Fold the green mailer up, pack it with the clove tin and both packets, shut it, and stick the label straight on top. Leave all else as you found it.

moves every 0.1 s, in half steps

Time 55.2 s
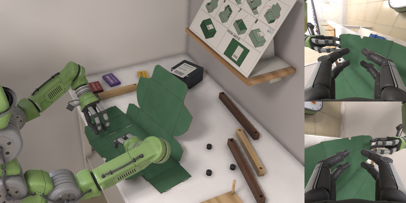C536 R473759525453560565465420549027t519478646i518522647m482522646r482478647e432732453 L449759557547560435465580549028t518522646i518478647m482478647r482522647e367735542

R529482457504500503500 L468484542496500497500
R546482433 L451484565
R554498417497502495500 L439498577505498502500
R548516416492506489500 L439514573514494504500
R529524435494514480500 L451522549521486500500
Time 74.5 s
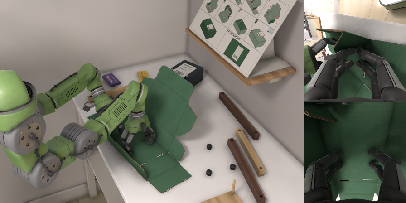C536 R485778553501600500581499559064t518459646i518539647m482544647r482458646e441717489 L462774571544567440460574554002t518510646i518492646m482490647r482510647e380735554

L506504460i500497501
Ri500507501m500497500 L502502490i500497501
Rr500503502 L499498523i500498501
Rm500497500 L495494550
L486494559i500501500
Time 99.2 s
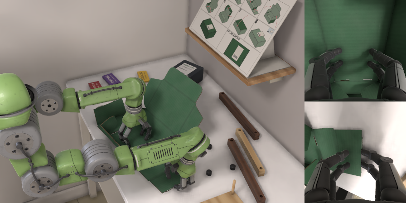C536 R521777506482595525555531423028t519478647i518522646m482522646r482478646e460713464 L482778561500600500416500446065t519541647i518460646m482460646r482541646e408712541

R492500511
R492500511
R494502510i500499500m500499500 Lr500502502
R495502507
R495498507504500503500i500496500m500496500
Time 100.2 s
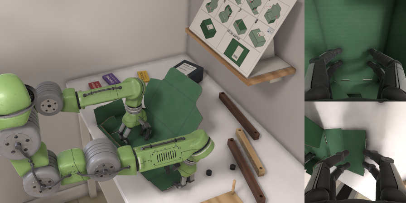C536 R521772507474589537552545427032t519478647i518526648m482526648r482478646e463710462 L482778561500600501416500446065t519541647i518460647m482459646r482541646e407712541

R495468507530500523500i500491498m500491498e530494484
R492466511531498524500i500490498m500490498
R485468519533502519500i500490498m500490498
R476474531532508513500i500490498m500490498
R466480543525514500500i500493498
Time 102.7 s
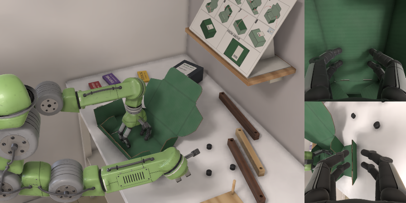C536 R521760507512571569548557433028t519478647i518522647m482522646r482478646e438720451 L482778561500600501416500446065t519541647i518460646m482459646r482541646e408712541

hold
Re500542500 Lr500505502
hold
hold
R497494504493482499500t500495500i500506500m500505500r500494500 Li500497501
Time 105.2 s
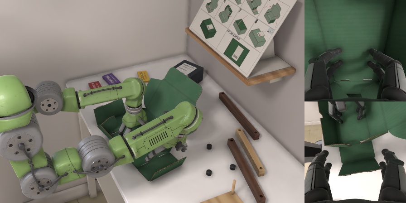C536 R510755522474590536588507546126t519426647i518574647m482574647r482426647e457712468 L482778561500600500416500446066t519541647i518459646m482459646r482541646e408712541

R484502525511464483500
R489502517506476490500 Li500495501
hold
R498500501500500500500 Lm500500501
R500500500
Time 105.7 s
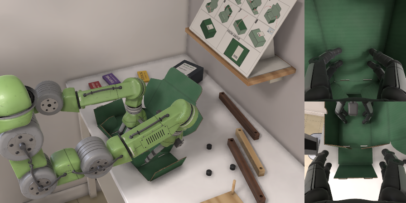C536 R508756524475590536581500558126t519426647i518574647m482574647r482426647e456714469 L482778561500600500416500446066t519541647i518459646m482459647r482541646e408712541

hold
Rt500495498i500505498m500505498r500495498
Rt500486492i500514493m500514493r500486493 Li500496501
Rt500478485i500523486m500523486r500477486
Rt500477482i500524484m500523484r500477484 Lr500508502
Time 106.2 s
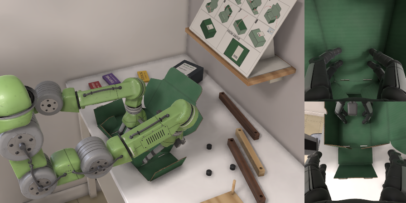C536 R508756524475590536582500558126t519409637i518590638m482590638r482410638e456714469 L482778561500600501416500446066t519541647i518459647m482459647r482541646e407712541

Rt500485487m500517488r500483488
Rt500494494m500509493r500491493
Rt500499498i500503497 Lm500500499
hold
R499502503
R499514503
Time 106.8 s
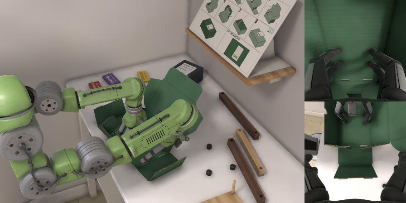C536 R508756524475590536582500558126t519399627i518602629m482602629r482398629e456714469 L482778561500600501416500446066t519541647i518459647m482459646r482541647e407712541

R497524504
R496530502
R496532505 Lm500500501
R497534506
R498538508
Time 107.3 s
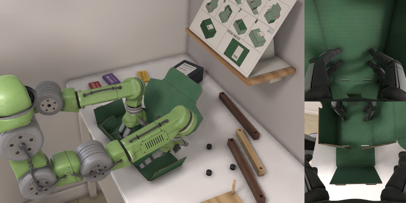C536 R507763525475590536582500558126t519400627i518602629m482602629r482398629e455718469 L482778561500600501416500446066t519541647i518459647m482459647r482541647e407712541

R506542511500498500500
R513548516500496500500
R520552521503490501500
R520548525506486503500
R512536527515484510500
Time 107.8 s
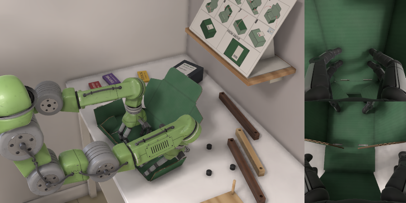C536 R511775529470589536578500563126t519400627i518602629m482602629r482398629e461721472 L482778561500600501416500447066t519541647i518459647m482459647r482541647e407712541

R499522528520484517500 Li500496500m500500499r500508501
R489508526523490517500
R484502525520498517500
R485500515513502511500
R488500502 Li500496501m500500501
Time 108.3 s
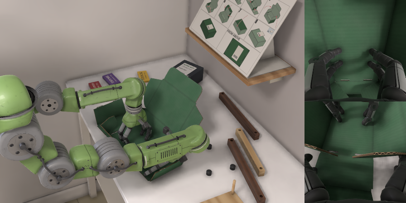C536 R508778535456577547573500569126t519400627i518602629m482602629r482398629e467719473 L482778561500600500416500447066t519541647i518459646m482459646r482541646e407712541

R487500493 Lt500501500
R481500490
R480498488501500502500 Lr500507502
R479500486504498503500
R479500486504498503500e485516488 Le493512499
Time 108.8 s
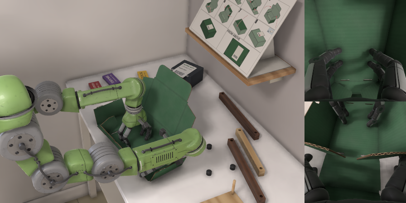C536 R504778533455575548573499568126t519400627i518602628m482602629r482398629e463722470 L482778561500600501416501447066t519541647i518459646m482459647r482541646e407712541

R480500488e485514490
R486500494501500502500e490506494 Lm500499500
Re499500498
hold
hold
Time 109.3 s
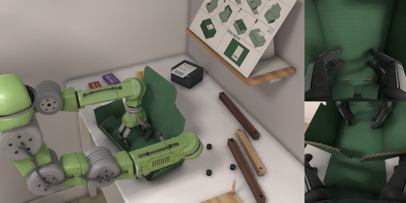C536 R501778531455574549573499568126t519400627i518603628m482602629r482398629e460723469 L482778561500600501416500447067t519541647i518459646m482459647r482541646e407711541

R496502505499506503500
R491500509501514502500
R488500511501520502500
R490498510501518502500 Lr500507503
R493498508501512502500
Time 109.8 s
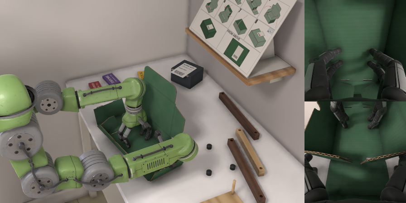C536 R500778533460573555581500559126t519400627i518602629m482602629r482398629e455726467 L482778561500600501416500447067t519541647i518459646m482459647r482541646e407711541

R497500504
Li500497501r500508502
hold
hold
R503498505502500499500t500503503i500497502m500497502r500503502 Li500497501m500501500
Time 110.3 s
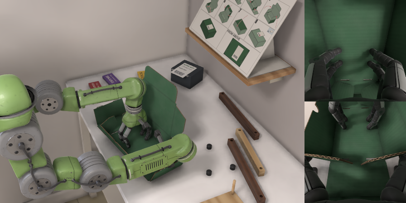C536 R499778533460573556582500558126t519400627i518602629m482602629r482398629e454727466 L482778561500600500416500447067t519541647i518459647m482459647r482541647e408711541

R506498508503500501500t500509508i500490506m500490506r500510506
R506498508504500503500t500512510i500487508m500487507r500513508
R506498506504500503500t500499499i500502499m500489507r500511507
R501496506506500503500t500509504i500488507m500490506r500512507
R498494508507500505500t500521509i500469514m500473512r500529512
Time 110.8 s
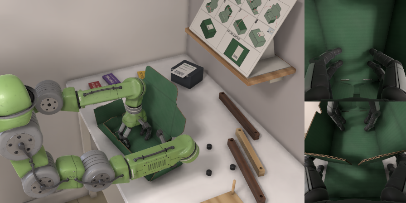C536 R501777534459570558582500558126t519405632i518596633m482588638r482412638e456726467 L482778561500600501416500447067t519541647i518459647m482459647r482541647e408711541

R497492506507500505500t500537515i500444516m500450512r500551511 Lr500508501
R497494506507500505500t500532512m500454509r500546508
R495498507t500535512i500451510m500461505r500543506
Rt500527511i500465510m500474505r500532507
Rt500519509i500477509m500486504r500519506
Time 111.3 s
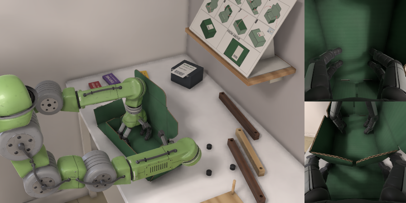C536 R501776534456566561581500558126t518417640i518581641m482571646r482427645e458725466 L482778561500600501415500447066t519541647i518459647m482459647r482542646e407711541

Rt500512506i500487506m500497502r500507503
Rt501508504i500493504m500503499r500499500 L488524499t500497500i500501500m500503500r500501501
Rt501506503i500496503m500506498r500495498 L488500502498494501500t500495500i500505500m500505500r500496501e493508499
Rt501505502i500496502m500507497r500493497 L488470507500490500500t500495500i500505500m500505500r500495500
Rt501504503i500497502m500508497r500493497 L493428508499492498500t500495500i500505500m500505500
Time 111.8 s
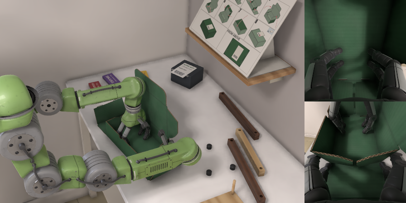C536 R501776535456566561581500558126t518415640i518585640m482573645r482425645e458726467 L481776562499600500417500444060t519537647i518462647m482463647r482539647e406712541

R496498500t500504502m500509496 L496396505499494498500t500495500i500505500m500505500r500495500
Rt500503502i500497502m500507497r500497499 L487394509496490497500t500495500i500505500r500495500
Rr500498499 L473408521491480496500t500499500i500501500m500501500r500499500e484464517
Ri500496502m500503499r500498499 L451440549479460491500t500491499i500512498m500513498r500488498e460490530
Rr500498499 L430468573472442485500t500499500i500502500m500501500r500498500e437508540
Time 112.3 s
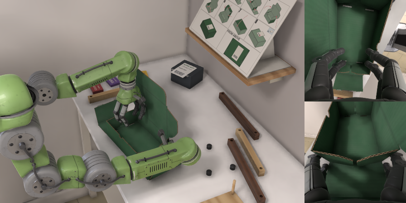C536 R501775535456565562582500558126t519415641i518586640m482582641r482419642e457726466 L476753566505600494428499431048t519531647i518468646m482469647r482533646e401703544

Rm500502499 L419490586467434484500t500493498i500510498m500510498r500490498e424520540
Rt500503501e503500501 L419496586466436482500t500504501i500497501m500495501r500503501e428530536
Rr500499499e503498501 L424500583468442483500e438536533
L432500581474448485500t500504501
L438504580476452488500
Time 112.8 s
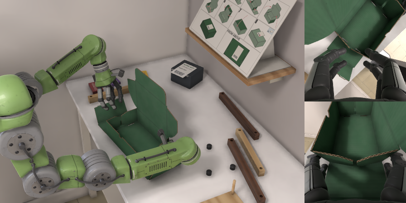C536 R500775535456566562582500558126t519415640i518586640m482584641r482418641e457725466 L459752586527593476468485406045t519531647i518470647m482470647r482530647e383710553

L443508580476454488500
L444514582477452487500
L445522579476448485500
L450538567472438485500
L459554551467428484500
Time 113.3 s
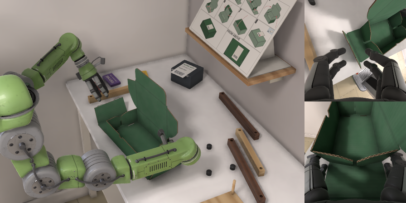C536 R501776535457566562582500558126t519415640i518586640m482584641r482417641e457725466 L445756608552581474514462409046t519531647i518469647m482469647r482531647e373713558

L471568527466424482500
Ri500497502 L484570508467430481500
L492548498480456488500
L498520496493482495500
hold
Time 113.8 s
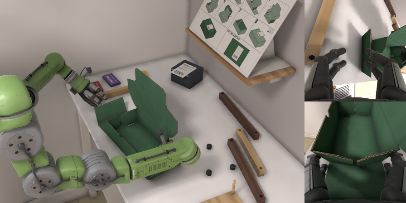C536 R500775535457566562582500557126t519416640i518587640m482584641r482417641e457725466 L441769613571569486546440435046t519531647i518469647m482469647r482531647e365721551

hold
L499498498
hold
L496496497
L495496496
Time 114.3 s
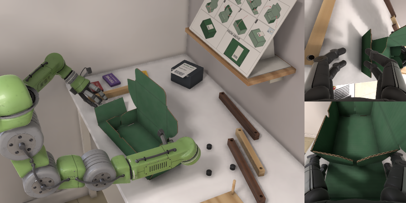C536 R501776535457566562582500558126t519416640i518587640m482584641r482417641e457725466 L441769613571569486546440435046t519531647i518469647m482469647r482531647e365721551

hold
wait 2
R500500500 L500500500 B499500500
R503498505 L503498505 B497500499
R507498510 L506498508 B494500498
R510498515502498499500 L508498511500498500500 B490500497
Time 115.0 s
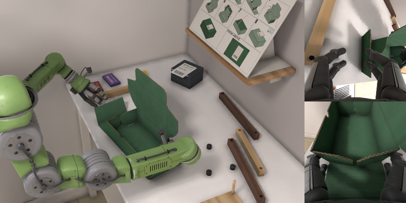C536 R501776536457566562582500557126t519415640i518586640m482584641r482417641e457725466 L441769613571569486546440434046t519531647i518469647m482469647r482531647e365720551

R514498518 L510498515 B488500497
R516498521500498500500 L511498517 B486500496
R517498523 L514498518502498499500 B486500496
R518498522 L515500519 B485500496
R517498520 L512498519500498500500 B487500497
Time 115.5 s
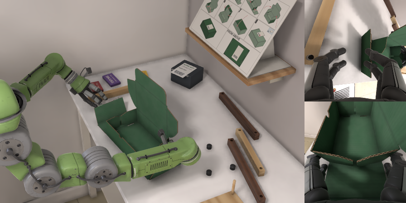C536 R501776535456565562582501558126t519415640i518586640m482584641r482417641e459721466 L441769612571569486546440434046t519531647i518469647m482469647r482531647e363720551

R514498518 L510498515 B489500497
R509498513501498497500 L508498511 B492500498
R506500508 L506500506 B494500498
R502500504500500500500
L500498500
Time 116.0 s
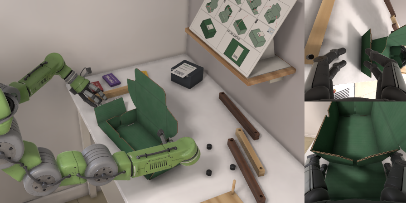C536 R500776535456566562582500558126t519415640i518586640m482584641r482417641e459718465 L441769612571569486546440434046t519531647i518469647m482469647r482531647e362719552

hold
R499498498
hold
hold
L513508491505500504500
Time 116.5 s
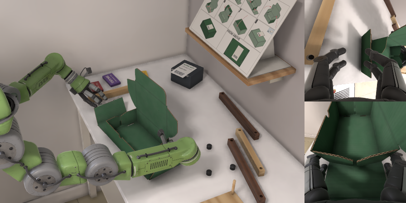C536 R500776536456566562582500558126t519415640i518586640m482584641r482417641e459718465 L441769612571569486546440434046t519531647i518469647m482469647r482531647e362719552

L528516481507502505500
L532514467496502497500
L528508458482500487500
L525504453478500484500
L526502455482500487500
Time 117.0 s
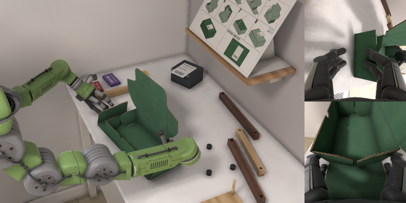C536 R501776535456566562582500558126t519415640i518586640m482584641r482417641e459718465 L449772603574564480542432440046t519531647i518469647m482469647r482530646e363721550

L523500458488500490500
L522502464493500495500r500503500
L518500470495500496500
L515498476495500496500r500504500
L507488487489500492500
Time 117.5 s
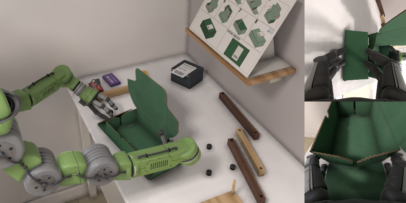C536 R501775535456565562582500558126t518415640i518587639m482584641r482417641e459718465 L454771596577559476538426444046t519531647i518469647m482465647r482532646e363722547

L502480495482500487500
L499470498478500484500m500506500
L501464497478500484500m500508499
L506460490481500485500m500510499r500501501
L512462480485500488500m500511499r500500501
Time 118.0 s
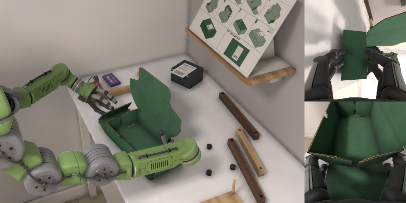C536 R501775535456565562582500557126t518413639i518591637m482584641r482417641e459718465 L455763595583545468529414457046t519531647i518469647m482463647r482534647e363721550

L518468470489500492500m500512499
L524478460m500512499
Ri500491505r500501501 L527488456m500508500r500498500
L527496456503498501500t500502500i500498500m500501501r500500499
Ri500494503r500500501 L524498460518496509500m500498501
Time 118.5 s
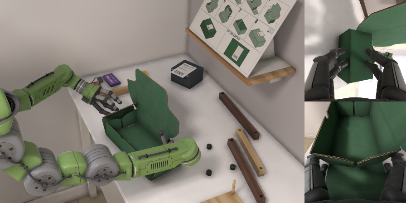C536 R501776535456565562582500557126t518416640i518587639m482584641r482418642e459718465 L461759586584544468529414458048t519532647i518468647m482473646r482532647e363721545

L521500462530496518500m500497501e494504458
Rr500499500 L517498468539496522500t500502500i500497500m500495500r500502500
Rr500500499 L514498475543496525500t500502500m500495500
L511500478545496526500m500495500
L510506481545498526500t500499500i500501500m500498500r500499500
